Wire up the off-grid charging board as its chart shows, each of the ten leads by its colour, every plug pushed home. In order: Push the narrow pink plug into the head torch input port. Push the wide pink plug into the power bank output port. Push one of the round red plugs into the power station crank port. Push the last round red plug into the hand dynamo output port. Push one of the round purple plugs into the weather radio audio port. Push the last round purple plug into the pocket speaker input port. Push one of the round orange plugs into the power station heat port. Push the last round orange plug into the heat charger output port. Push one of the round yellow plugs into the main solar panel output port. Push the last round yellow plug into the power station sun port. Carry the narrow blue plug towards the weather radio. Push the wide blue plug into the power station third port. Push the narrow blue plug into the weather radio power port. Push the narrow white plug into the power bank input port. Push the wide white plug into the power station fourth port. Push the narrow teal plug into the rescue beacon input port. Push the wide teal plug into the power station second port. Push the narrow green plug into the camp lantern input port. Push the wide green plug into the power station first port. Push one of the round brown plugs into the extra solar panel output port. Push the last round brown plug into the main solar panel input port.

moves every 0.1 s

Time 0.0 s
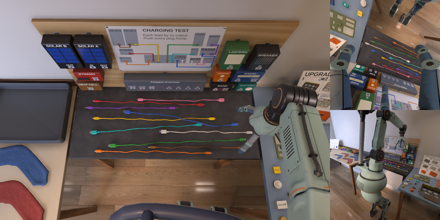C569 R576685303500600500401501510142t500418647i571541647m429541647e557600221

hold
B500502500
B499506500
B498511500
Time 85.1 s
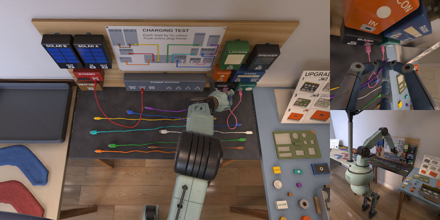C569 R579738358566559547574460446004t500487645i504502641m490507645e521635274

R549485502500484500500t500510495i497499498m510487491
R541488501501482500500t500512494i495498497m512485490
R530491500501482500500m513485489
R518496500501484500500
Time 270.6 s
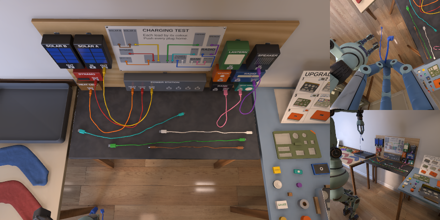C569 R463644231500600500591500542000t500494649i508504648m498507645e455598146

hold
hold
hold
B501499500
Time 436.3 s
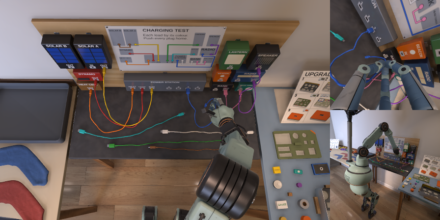C569 R558733348492559580584461537000t500492649i505503648m494504648e532624258

hold
R500501501
hold
hold
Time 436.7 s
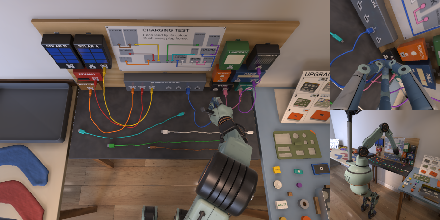C569 R557734349492559580584461537000t500492649i505503648m494504648e532625258

hold
hold
hold
hold
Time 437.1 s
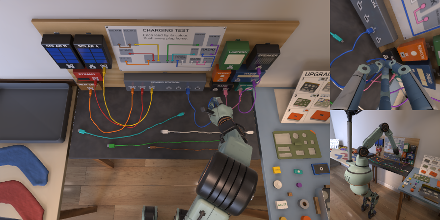C569 R557734349492559580584461537000t500492649i505504648m494504648e532625258

hold
hold
hold
R500507494
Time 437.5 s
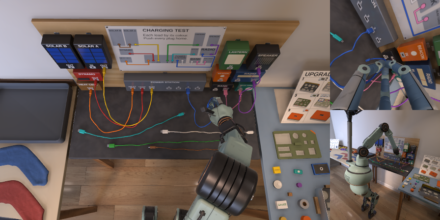C569 R557734349492559580584461537000t500492649i505504648m494504648e532625258

R500515487
R501519483
R501520482
R501519482
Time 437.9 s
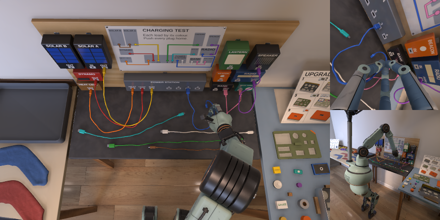C569 R557741342492559580584461537000t500492649i505503648m494504648e535628260

R501519482
R501520481
R501520481
R501520482
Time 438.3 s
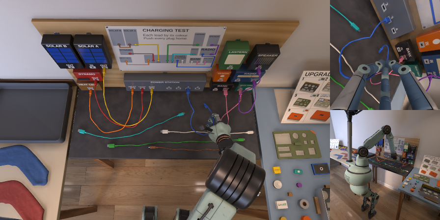C569 R558750334492559580584461537000t500492649i505503648m494504648e539632261

R501519483
R501519484
R501518485
R501517487
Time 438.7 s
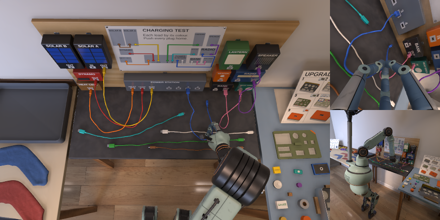C569 R558758327492559580584461537000t500492649i505503648m494504648e544637263

R501515489
R501515489
R501516489
R501517489
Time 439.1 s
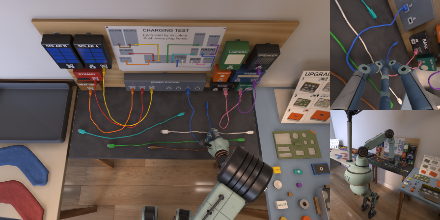C569 R558765322492559580584461537000t500492649i505503648m494504648e548642264

R501516490
R501516490
R501514490i489493493m513492493
R501508494t500506496i494496495m507495495
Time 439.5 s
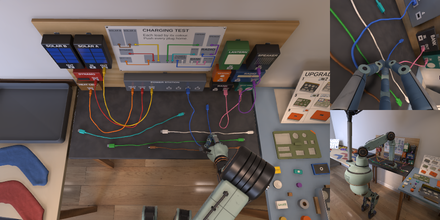C569 R559771317492559580584461537000t500492649i505503648m494504648e552648266

R500503498t500496497i504502497m497501497
Rt500490498i511506498m491505498
Rt500489499i512507499m490506499
Rt500490500m491505500
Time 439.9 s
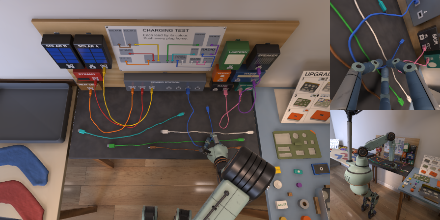C569 R559772317492559580584461537014t500484646i512507646m487508646e553649266

Rt500496500i504502501m496502500
Rt500499500
Rt500502500
hold
Rt500501500
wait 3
Rt500498500i501501500m499501500
R500497500
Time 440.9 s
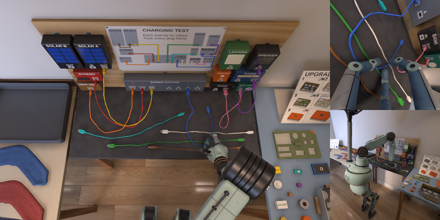C569 R559772317492559580584461537023t500481646i517509647m483510646e553649266

R500493500t500498500i502501500
R500487500
R500482502
R500483510
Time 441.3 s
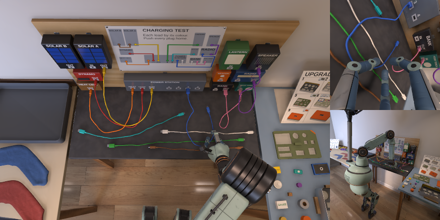C569 R559766318493559580584461537026t500479647i518510647m482511646e551644264

R499487520
R499492527500501500500
R498495528
R497499528500501500500
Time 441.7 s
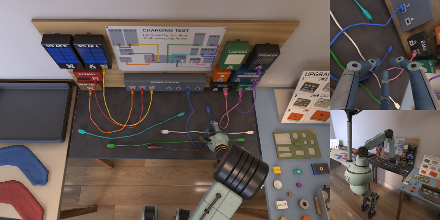C569 R558763329493559580585461536026t500479647i518511647m482511646e546641265

R497502528500501500500
R497503528500502500500
R497502528
R497502524
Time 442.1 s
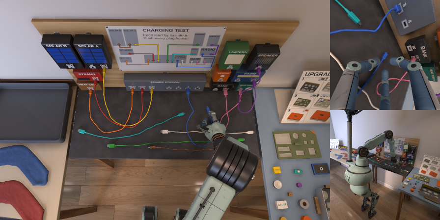C569 R557764340494559580585461535026t500479647i518511647m482511646e542644270

R498502519500501500500
R498501512
R499501505
R500500502
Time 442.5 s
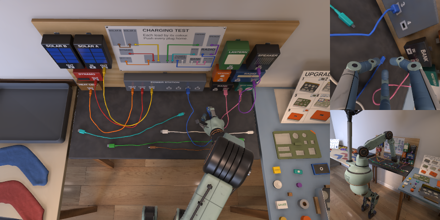C569 R557765346495559580586461534026t500479647i518511647m482511646e540646272

hold
hold
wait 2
R502504503500498500500
R504508506500495499500
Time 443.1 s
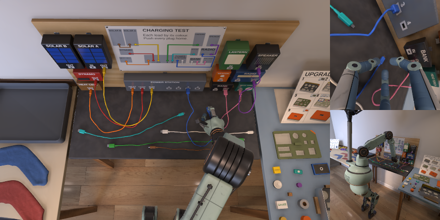C569 R557765346494559580585461535026t500479647i518511647m482511646e541647272

R505510507500494500500
R505508507500494500500t500501500i498499500m500499500
R504508506500494500500t500504498i494497497m505497498
R504509506501494500500t500501500i499500500m500499500
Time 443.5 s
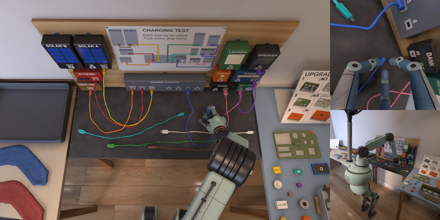C569 R559769349487559579581460543023t500480646i517510646m483510646e544652273

R503510505500495500500m500500501
R502508503
R500508501500499500500
R500507501t500505500i496497500m505498500
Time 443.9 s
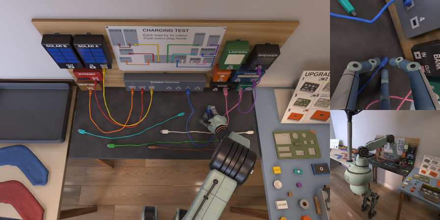C569 R559773351483559579579460547024t500480646i517510647m483510647e546656274

R500506501
R500504500t500504500i496497500m505497500
R500503500t500504501i496498500m504497500
Rt500503501i496498500m504497500
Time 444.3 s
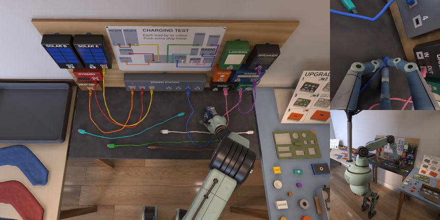C569 R559774351483559579579460547011t500487646i513507647m489508647e546658275

R500503500t500503501i495498500m504496500
R500503500t500504501i495497500m504496500
Rt500499501i495497500m500499500
Rt500498500i495497500m499499499
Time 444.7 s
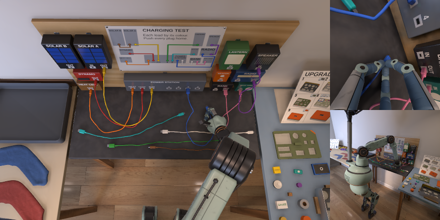C569 R559775351483559579579460546003t500491647i507504647m492507648e547658275

R501503501i495497500
Ri494497499
Rt500501500i497498498m502497499
Rt500504499i493496495m506495497
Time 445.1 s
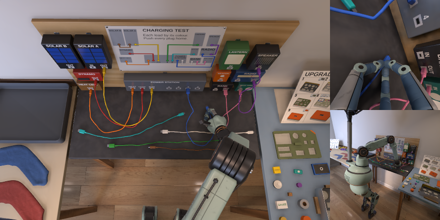C569 R559775351483559579579460546001t500490646i505503648m491506647e547658275

Rt500505498i492496494m507494496
Rm507495496
R500502500
R500499500
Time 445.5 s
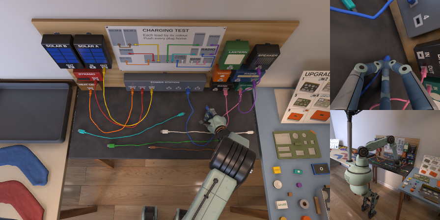C569 R559775351483559579579460546000t500491646i504502646m492506646e547658275

R500495500
R500492500
R500491500t500503499i495497498m504497498
R500494500t500504498i494497497m506496497
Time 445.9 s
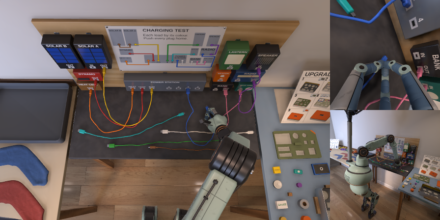C569 R559772351483559579579460547000t500491646i504502646m492505646e546656274

Rt500505498i492496496m507495496
R500500500t500506497i491495495m508495495
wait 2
R500499500t500504497i495498496m506497496
R500498500t500496499i504503499m497501499
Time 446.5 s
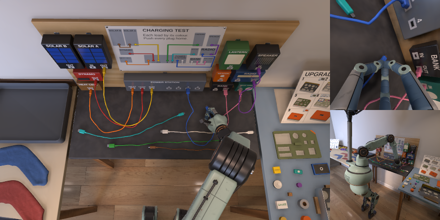C569 R559771351483559579579460547000t500490646i504502646m492505646e546655274

R500498500t500489500i513509500m490505500
R500498500t500489501i514509501m489506501
R498497502t500492501
R494497504
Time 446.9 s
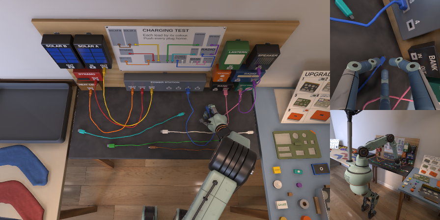C569 R559770352483559579579460547025t500479647i517510647m482510647e545654274

R492497505m499501500
R492497505i501500500
R494497503
hold
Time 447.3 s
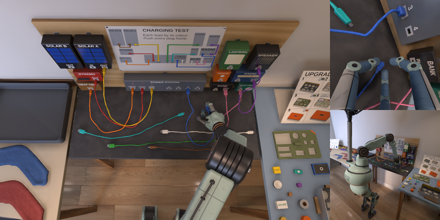C569 R556769353483559579579460547027t500478647i518511647m481511647e543653274

hold
R503503503500497500500
R505506505500494500500
R505508505500494501500
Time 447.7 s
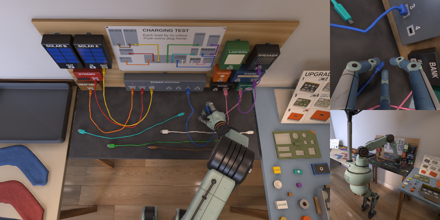C569 R557770355479559578576460551027t500478647i518511647m481511647e545655275

R503508504500496501500
R501508503500498500500
R500509502t500506500i494497500m505497500
R500506501t500504499i498499499m502499499
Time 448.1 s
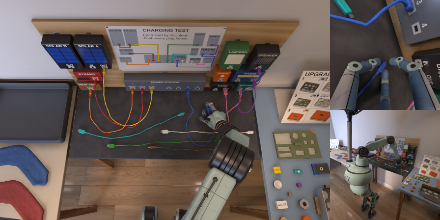C569 R557773356476559577575461553024t500480647i518510647m482510647e546660276

R500504500t500504498i493496497m506496497
R500503500t500507497i490494495m510494495
R500503500t500507497i489494495m510493495
Rt500506498m508494496
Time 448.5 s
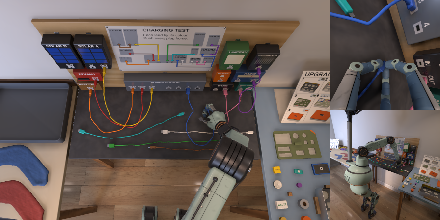C569 R557774356476559577575461553008t500486644i506504642m489509644e546661276

Rm506493497
Ri499499500
hold
Rm505492496
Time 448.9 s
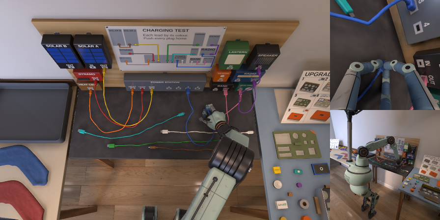C569 R557775356476559577575461553006t500486644i504502641m489509645e547661276

hold
hold
R500497500500504500500
R500492500500508500500t500503499i501501501m503492497
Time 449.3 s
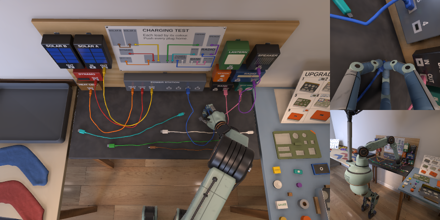C569 R558774356479559578577461550006t500486645i504502642m489509645e546660276

R499487500500510499500t500503499i503502501m501493498
R499485499500511499500t500501500i506503503m498495500
R500486497500512500500t500501500i506503503m498497500
R501487495500512500500
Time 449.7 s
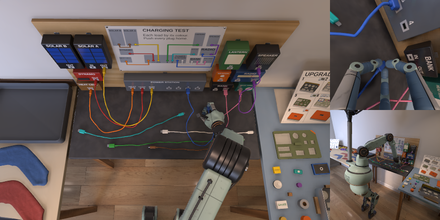C569 R558768355493559581584461536013t500484646i510505644m486507646e541653275

R504486491500514500500m502498499
R506485486500516500500i499500500m503497499
R508484481500517500500
R511484478500518500500t500503499m503497499
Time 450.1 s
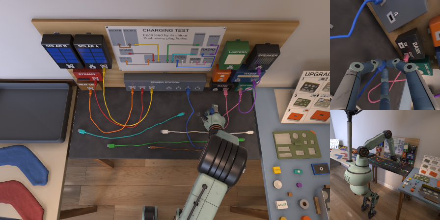C569 R561761348512559580591461515012t500484646i510506645m486507646e536644273

R512484477500519500500t500504498i499499499m504497498
R513484477499519499500i498499499m505496498
R514486478499519499500t500505498m505495497
R515489479500519500500i497498498m506494496
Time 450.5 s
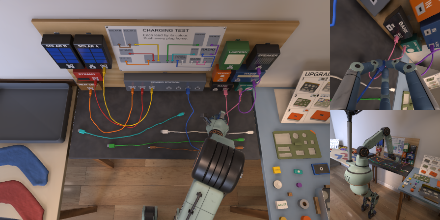C569 R568754338534559573591460489010t500485646i508505644m488508646e531636269

R518492480500519500500t500505498
R521495480500520500500
R522497481500520499500
R522498483500519499500
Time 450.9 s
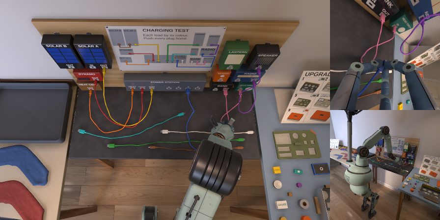C569 R577752329554559561584460464008t500485646i506503642m488508645e529633267

R522502485500519500500
R523506488500520500500
R522511493500520499500
R521516498499519499500
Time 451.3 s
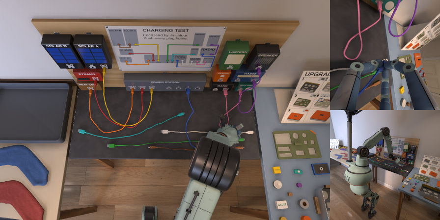C569 R587755323569559543571460441008t500485646i506503642m488508645e529636270

R520519502499519500500m504494497
R518520504500518500500
R514516504500514500500
R510512503500510500500
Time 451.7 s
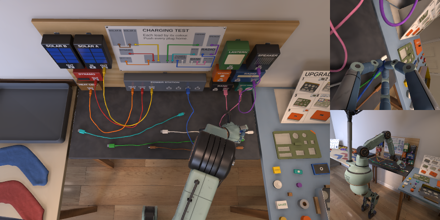C569 R595763324577559525555460427008t500485646i506503642m488508645e530646276

R508509502500508499500i501501501m502494498
R507508501500508499500t500503499i503502502m499496499
R507507502500508500500t500502499i504502502m499496500
R506507502500508500500
